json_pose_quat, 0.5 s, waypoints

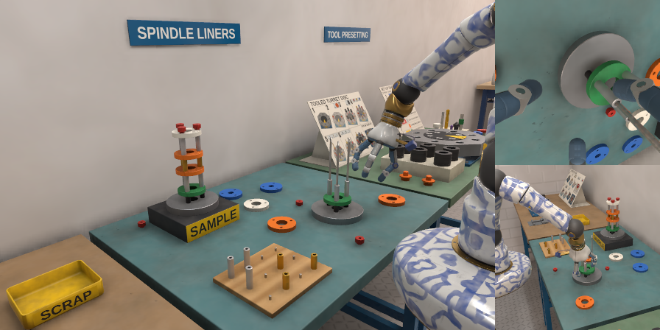R 444 -188 941, 21 35 -91, 61 68 40, 73, tips 0 -45 146, 39 22 147, -38 22 147. Base. Camera -78 755 1289, 71 -64 -29, -68 -73 -4
{"arm": {"position": [0.444, -0.188, 0.941], "rotation": [0.037, 0.340, 0.917, 0.206], "gripper": 0.073, "thumb": [0.000, -0.045, 0.146], "index": [0.039, 0.022, 0.147], "middle": [-0.038, 0.022, 0.147]}, "base": [0.000, 0.000, 0.000]}

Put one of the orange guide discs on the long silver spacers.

{"arm": {"position": [0.410, -0.263, 0.895], "rotation": [-0.006, 0.577, 0.814, 0.069], "gripper": 0.074, "index": [0.039, 0.023, 0.147], "middle": [-0.039, 0.022, 0.147]}}
